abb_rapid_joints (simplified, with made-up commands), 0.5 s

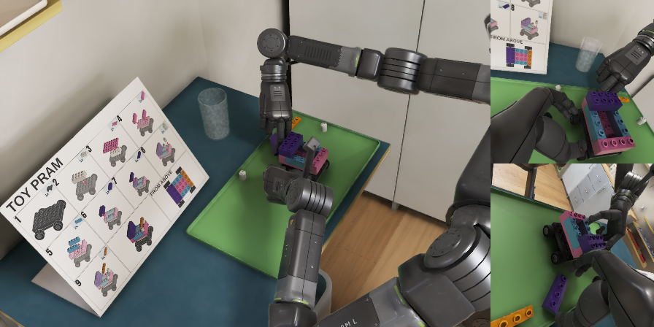R joints 75 11 -47 40 86 -104 -111, 574 -101 47, 13 11 -99, -69 72 0, 69, tips 15 5 124, 24 89 125, 6 89 125, -10 40 66, -22 39 60. L joints 45 37 -56 123 28 -62 103, 462 8 64, 9 -76 -65, -97 -21 10, 44, tips 15 -17 124, 24 -76 125, 7 -76 125, -10 -40 66, -21 -39 59. Torso joints 264. Base. Camera -26 767 1034, 44 -54 -71, -82 -57 -8
T_ROB_R: MoveAbsJ [75.2,10.9,-47.2,39.8,86.3,-104.1,-110.8], v10, fine, tool0;
T_ROB_R: g_MoveTo 69.2;
T_ROB_R: Set_thumb [14.6,4.9,123.9];
T_ROB_R: Set_index [24.0,88.9,125.5];
T_ROB_R: Set_middle [6.3,89.3,125.1];
T_ROB_R: Set_ring [-9.6,40.3,65.6];
T_ROB_R: Set_little [-21.7,38.9,59.5];
T_ROB_L: MoveAbsJ [44.7,37.0,-56.0,122.7,27.5,-61.9,103.0], v10, fine, tool0;
T_ROB_L: g_MoveTo 43.8;
T_ROB_L: Set_thumb [15.1,-17.3,124.2];
T_ROB_L: Set_index [23.9,-75.8,125.1];
T_ROB_L: Set_middle [6.6,-76.3,125.0];
T_ROB_L: Set_ring [-9.7,-40.1,66.2];
T_ROB_L: Set_little [-21.0,-39.4,59.2];
Set_torso [264.2];
Set_base [0.0,0.0,0.0];

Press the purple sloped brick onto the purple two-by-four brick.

T_ROB_R: MoveAbsJ [73.7,10.7,-47.4,38.0,85.3,-102.6,-113.5], v50, fine, tool0;
T_ROB_R: g_MoveTo 68.9;
T_ROB_R: Set_index [24.2,89.0,125.4];
T_ROB_R: Set_middle [6.3,88.7,125.2];
T_ROB_R: Set_ring [-9.6,40.4,65.0];
T_ROB_R: Set_little [-21.5,38.8,59.5];
T_ROB_L: MoveAbsJ [42.8,34.8,-57.2,119.6,24.4,-59.7,102.7], v50, fine, tool0;
T_ROB_L: g_MoveTo 43.9;
T_ROB_L: Set_thumb [15.1,-17.5,124.2];
T_ROB_L: Set_index [23.8,-75.7,125.0];
T_ROB_L: Set_middle [6.5,-76.8,124.9];
T_ROB_L: Set_ring [-9.8,-40.1,65.5];
T_ROB_L: Set_little [-20.8,-39.4,59.3];
Set_base [0.0,-0.1,0.0];
